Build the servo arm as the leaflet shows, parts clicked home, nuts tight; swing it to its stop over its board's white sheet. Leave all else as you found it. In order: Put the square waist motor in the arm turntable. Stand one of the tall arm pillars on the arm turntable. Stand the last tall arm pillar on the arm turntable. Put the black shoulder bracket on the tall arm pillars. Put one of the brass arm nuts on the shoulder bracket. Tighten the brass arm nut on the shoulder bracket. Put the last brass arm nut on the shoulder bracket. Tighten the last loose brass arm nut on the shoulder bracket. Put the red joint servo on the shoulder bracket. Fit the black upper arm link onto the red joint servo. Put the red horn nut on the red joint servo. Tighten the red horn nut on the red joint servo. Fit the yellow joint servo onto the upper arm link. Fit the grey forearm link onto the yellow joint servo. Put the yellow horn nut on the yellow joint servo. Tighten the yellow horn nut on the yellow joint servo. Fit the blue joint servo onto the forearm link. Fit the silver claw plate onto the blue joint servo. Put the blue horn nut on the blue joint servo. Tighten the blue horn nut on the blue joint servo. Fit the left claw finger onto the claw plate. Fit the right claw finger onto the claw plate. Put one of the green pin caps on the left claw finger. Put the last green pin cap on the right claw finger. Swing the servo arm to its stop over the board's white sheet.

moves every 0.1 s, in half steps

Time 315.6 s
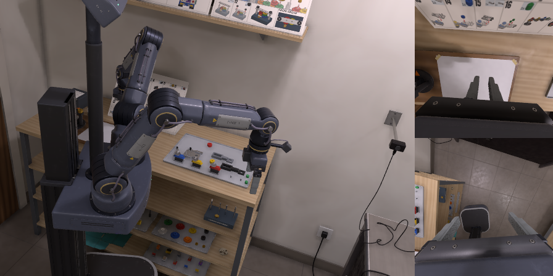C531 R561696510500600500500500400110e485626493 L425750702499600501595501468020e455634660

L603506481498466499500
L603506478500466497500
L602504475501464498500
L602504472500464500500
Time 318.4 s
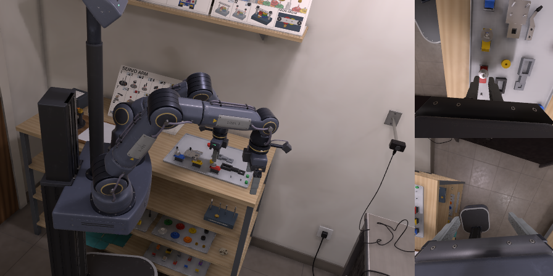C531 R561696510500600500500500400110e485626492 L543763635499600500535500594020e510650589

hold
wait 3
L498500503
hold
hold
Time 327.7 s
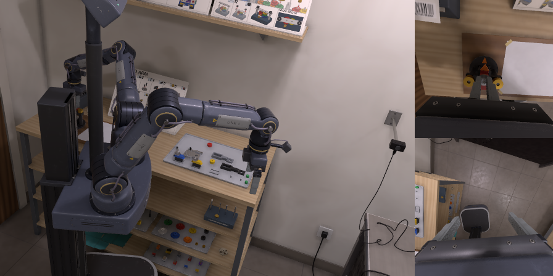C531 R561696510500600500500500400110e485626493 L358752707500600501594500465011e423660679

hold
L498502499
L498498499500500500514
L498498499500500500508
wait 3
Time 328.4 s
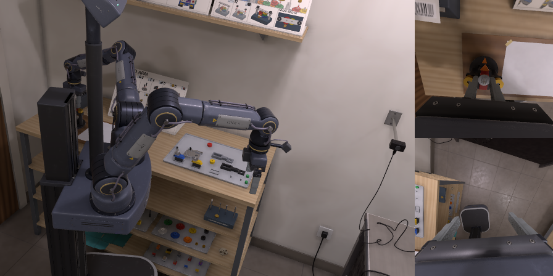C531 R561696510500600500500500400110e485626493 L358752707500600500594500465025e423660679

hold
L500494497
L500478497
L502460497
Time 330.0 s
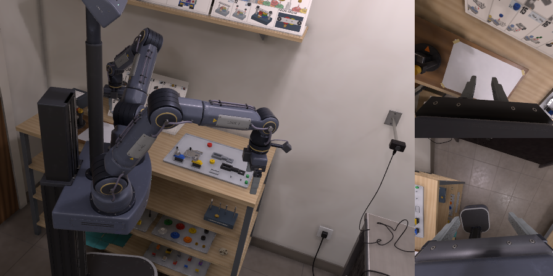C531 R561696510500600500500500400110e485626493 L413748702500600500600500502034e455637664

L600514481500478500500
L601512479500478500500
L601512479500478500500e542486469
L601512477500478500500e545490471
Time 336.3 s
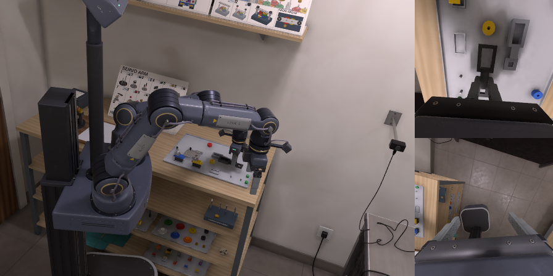C531 R561696510500600500500500400110e485626492 L565771644500600500537500593017e521668596

L406482544500520500500e482450524
L402484546500522500500
L395484548502522501500
L396482547500522503500
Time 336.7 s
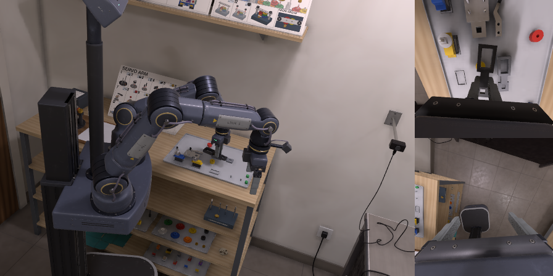C531 R561696510500600500500500400110e485626492 L544768654500600500552500586017e517656603

L398482545499522502500
L399484543500522500500
L398484541500522500500e467462550
L398484541502522501500
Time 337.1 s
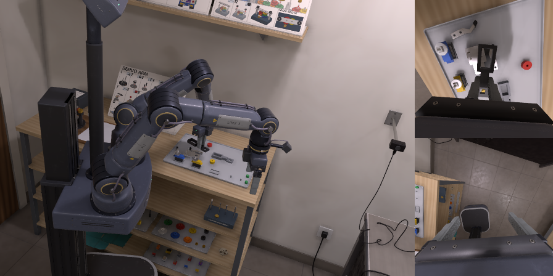C531 R561696510500600500500500400110e485626492 L522765664500600500565500576017e509646615

L397482542502524501500
L394482543500524500500
L396484541500522500500
L398484538499522502500
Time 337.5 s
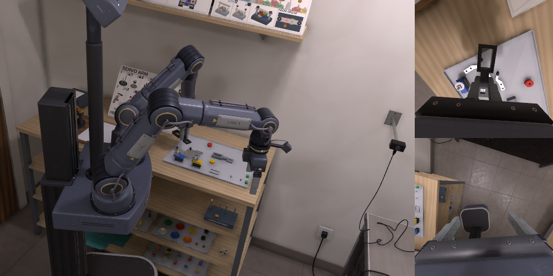C531 R561696510500600500500500400110e485626492 L503762672501600500576500565017e498638629

L396482537500522503500
L394482537502522501500
L396484537500522500500
L398484535500522500500
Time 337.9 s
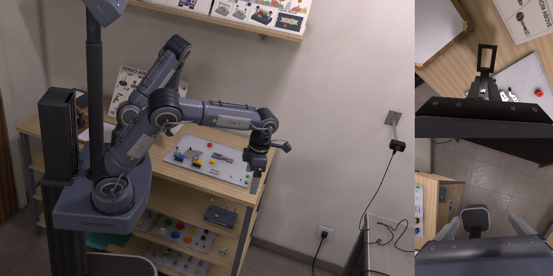C531 R561696510500600500500500400110e485626492 L480758680500600500586500551017e484632641

L393484534500522500500
L393484534502522501500e450496532
L395482535502524501500
L394482533499524502500
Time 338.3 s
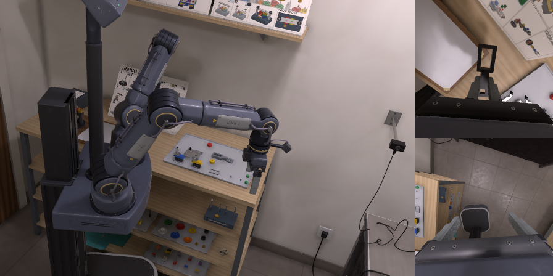C531 R561696510500600500500500400110e485626492 L455754689500600500594500534017e471631649

L393484531499522502500
L394484530500522500500
L394482530502522501500
L394482530502522501500
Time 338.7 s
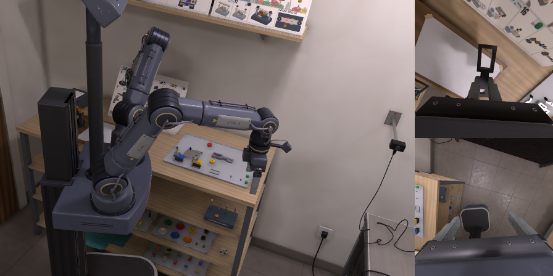C531 R561696510500600500500500400110e485626493 L435751696500600500598500519017e462632656

L393484529500522500500
L390484529500522500500
L391484527502522501500
L392484526502524501500
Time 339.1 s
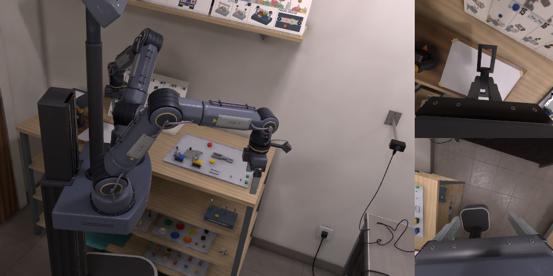C531 R561696510500600500500500400110e485626493 L409748703500600500600500500017e454638665

L393482524500522500500
L391482525500522500500e451540541
L389484523502522501500e445544539
L392484523502522501500e439544534
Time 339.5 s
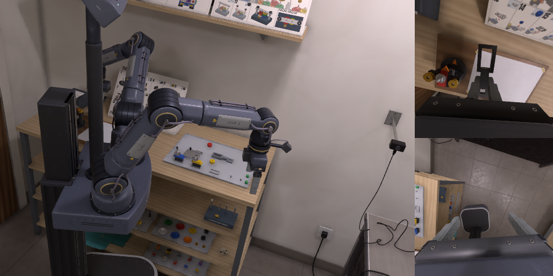C531 R561696510500600500500500400110e485626493 L385744709500600500599500483017e443647673

L396484521500522500500
L395486518500522500500
L413500514503516500500
L439512511503512500500
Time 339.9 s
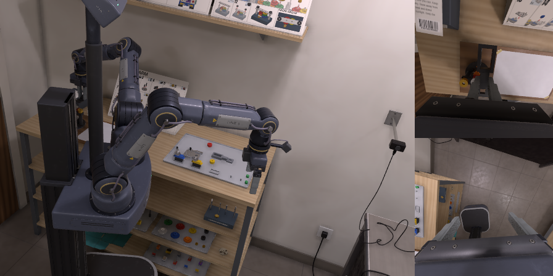C531 R561696510500600500500500400110e485626493 L366742713500600499595500469017e428656678

L469514504
L490512500
hold
L501502498
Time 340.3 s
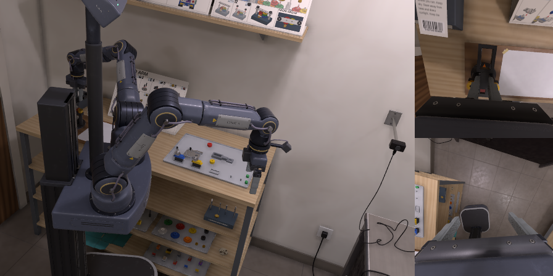C531 R561696510500600500500500400110e485626493 L360745714500600500594500466017e424659679

hold
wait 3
L500498497
L501498496
hold
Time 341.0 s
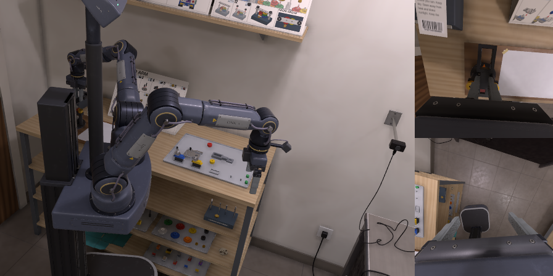C531 R561696510500600500500500400110e485626493 L360745714500600500594500466017e425659679

hold
hold
L498500499500502500500
L500504497
L500508497500502500500
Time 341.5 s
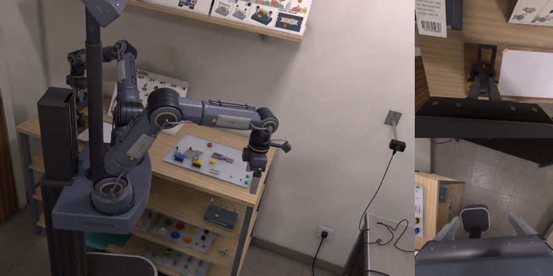C531 R561696510500600500500500400110e485626493 L360746714500600500594500465017e425659679

L500508497
L500508497
L500508497
L498508499
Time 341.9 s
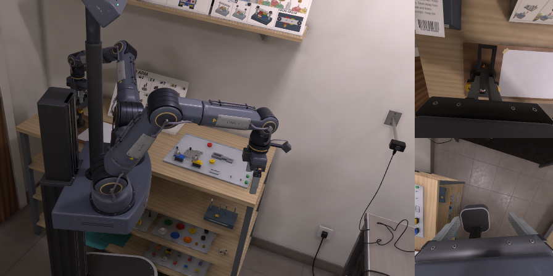C531 R561696510500600500500500400110e485626493 L361748714500600500593500465017e424660680

L498510499
L500510497
L500510497
L500508497
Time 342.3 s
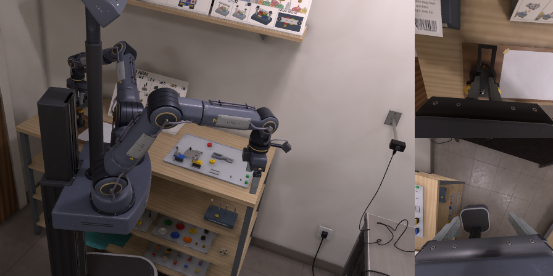C531 R561696510500600500500500400110e485626493 L361750714500600500593500465017e424661680

L498506499
L498504499
L498504499
L498506499
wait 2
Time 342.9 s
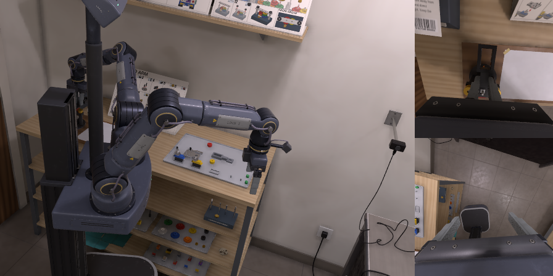C531 R561696510500600500500500400110e485626493 L361751714500600500594500465017e424662680

L498502499
L498498499500500500514
L498498499500500500508
hold
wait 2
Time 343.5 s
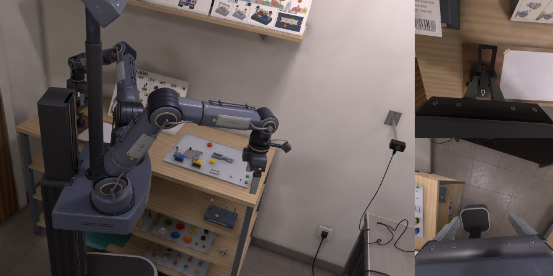C531 R561696510500600500500500400110e485626493 L360751714500600500594500465025e424662680

hold
L500496497
L500484497
L501470496
L511462496500498500500
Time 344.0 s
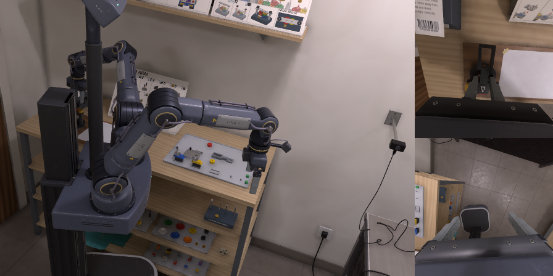C531 R561696510500600500500500400110e485626493 L361747714500600500594500465025e424660680

L529464495500494500517
L559478492500486500500
L584494489500480500500e567462488
L599506485500476500500e572464485
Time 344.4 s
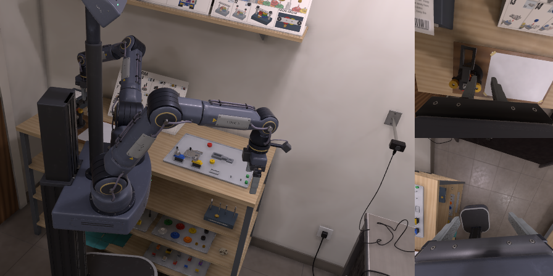C531 R561696510500600500500500400110e485626493 L375744712499600500597501476039e434652677

L602512485500474500500e569464479
L602514485500476500500e563466477
L601514484498476499500e558468474
L602514485498476499500e553472473
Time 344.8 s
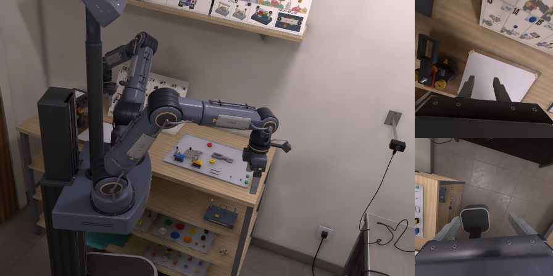C531 R561696510500600500500500400110e485626493 L398747709499600500600501495042e449645672

L599514485500476500500e552476472
L604516486501476498500
L602516485501474498500
L602514485500474500500
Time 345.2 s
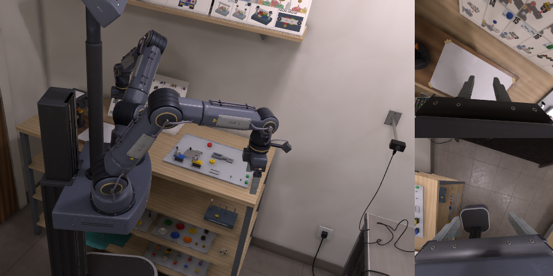C531 R561696510500600500500500400110e485626493 L421751706499600501599500514042e459639665

L602514485498476499500
L605516485498476499500
L602516485500474500500
L602514485500474500500e555502474
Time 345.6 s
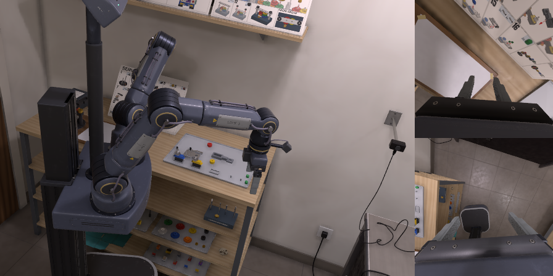C531 R561696510500600500500500400110e485626493 L441754704499600500595501530042e469637659

L602514485501476498500e558506474
L602514485501476498500
L601516487500476500500
L601516487500474500500
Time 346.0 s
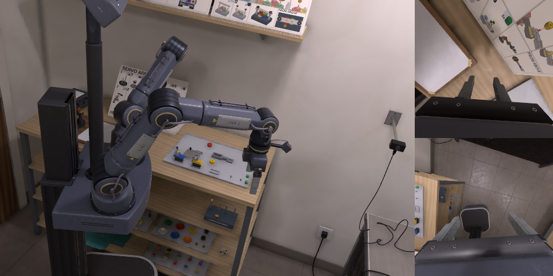C531 R561696510500600500500500400110e485626493 L466758700499600500587501549042e482639653

L601514487500474497500
L604514486500476497500
L602516485500476500500
L601514484500476500500
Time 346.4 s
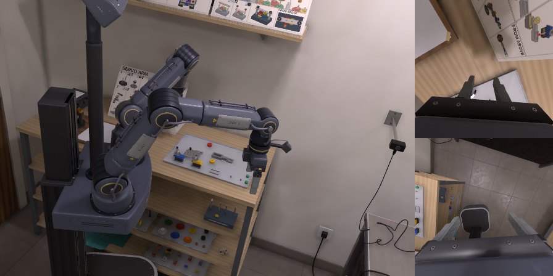C531 R561696510500600500500500400110e485626492 L489762697499600500576501565042e495644646

L602514485501474498500e560536461
L601514487501476498500
L604516486501476498500
L601514487500476500500
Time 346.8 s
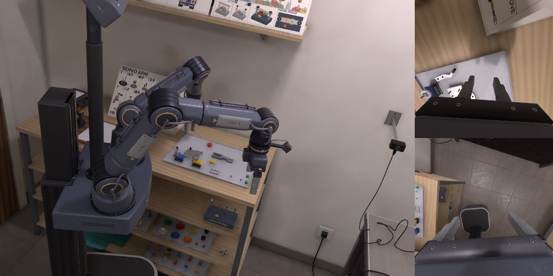C531 R561696510500600500500500400110e485626492 L512765694499600500563500578042e507652637

L599514485498476499500
L602514485500474497500
L595516487501476498500
L579522490501480498500
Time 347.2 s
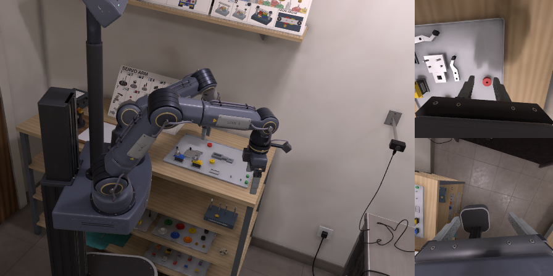C531 R561696510500600500500500400110e485626492 L534769691499600500548500588042e516662631

L553524493500486500500
L526520495e516532495
L507514498
L498506499
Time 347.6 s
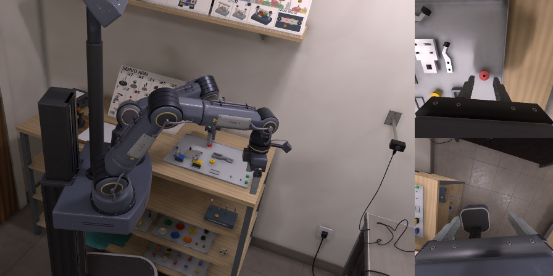C531 R561696510500600500500500400110e485626492 L539773691499600500544501590042e519669630

L497502500501500498500
L497498500
hold
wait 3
L497498500
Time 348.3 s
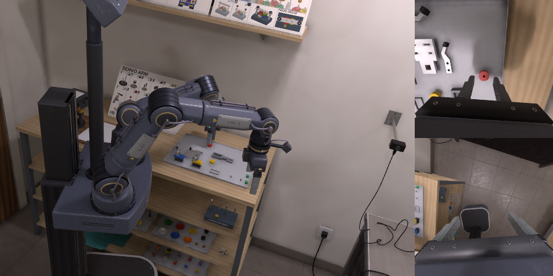C531 R561696510500600500500500400110e485626492 L539773691500600500544500590042e519669630

hold
hold
hold
L497502498500490500500
L496506499500480500500
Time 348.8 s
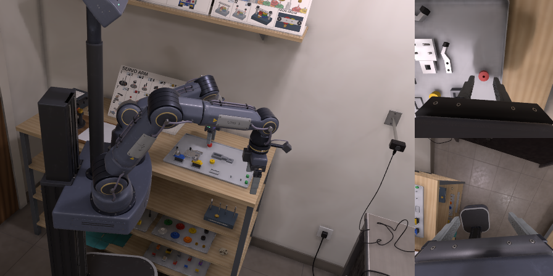C531 R561696510500600500500500400110e485626492 L539774691499600500541500591042e519669630

L496504499500478500500
L497502498500478500500
L497508498500486500500
L498516499
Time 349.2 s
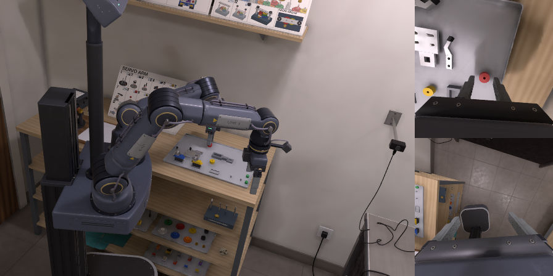C531 R561696510500600500500500400110e485626492 L538775691499600500528500596042e520671630

L497518500
L498512499
hold
L498500499
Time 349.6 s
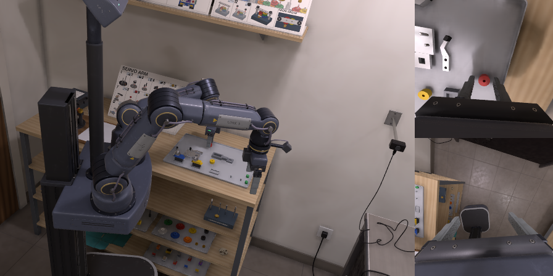C531 R561696510500600500500500400110e485626492 L538778691499600500528500596042e520673631

L498500499501500498472
hold
L498498499500500500500
hold
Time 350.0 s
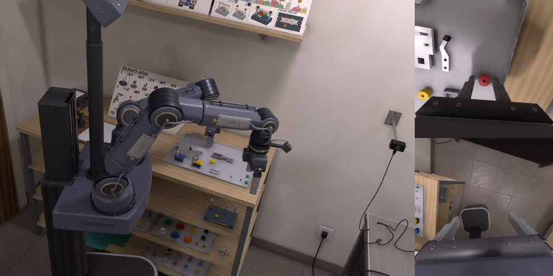C531 R561696510500600500500500400110e485626492 L538779691500600500527500596034e520673631

hold
hold
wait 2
L498494499
L497486498
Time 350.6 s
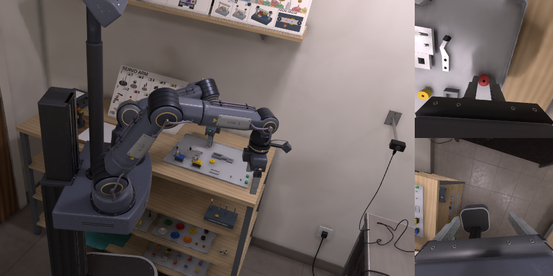C531 R561696510500600500500500400110e485626492 L538778691500600500527500596026e520672631

L488470499500496500500
L473456502500492500500
L444460505500482500500e486466495
L415474506500470500500e484468501
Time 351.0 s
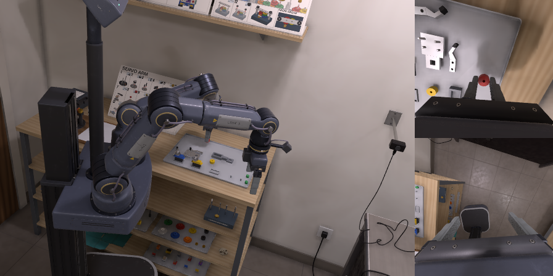C531 R561696510500600500500500400110e485626492 L532771692500600500520500598026e518666630

L400478506500464500500e480466510
L393478509500464500500e478466516
L391478507500464500500
L391480507499464502500
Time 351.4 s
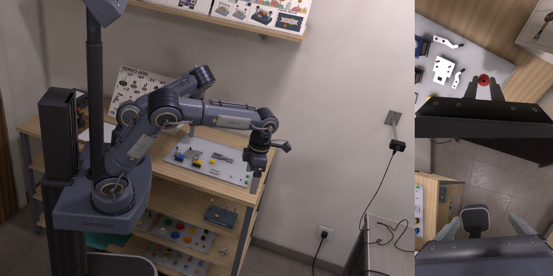C531 R561696510500600500500500400110e485626492 L510767693500600500493500600026e513658633

L391480507499462502500
L393480509500462500500
L391478507500462500500e473482529
L391478507500464500500e474488531
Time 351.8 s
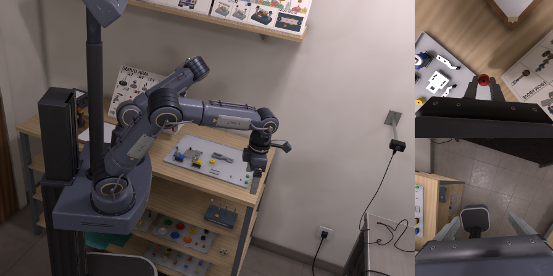C531 R561696510500600500500500400110e485626492 L487763695500600500465500594026e506653640

L393478509500464500500
L391478507499462502500
L394480507499464502500
L391480507502464501500
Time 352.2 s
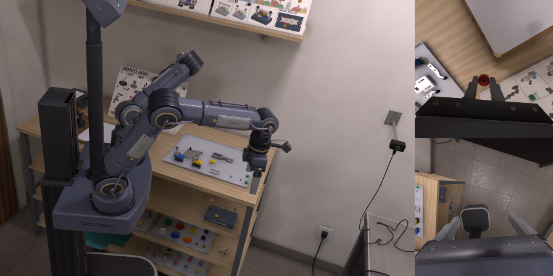C531 R561696510500600500500500400110e485626492 L467759697500600499444501583026e499650648

L390478506502462501500
L391478507500462500500e464506548
L393480509500464500500e462512549
L393480509500464500500e457514550
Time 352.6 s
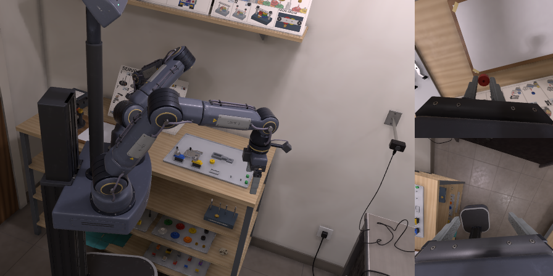C531 R561696510500600500500500400110e485626492 L440754700500600500421500561026e490651659

L394478507500464500500
L394478507500464500500
L394480507500464500500
L391480507500462503500
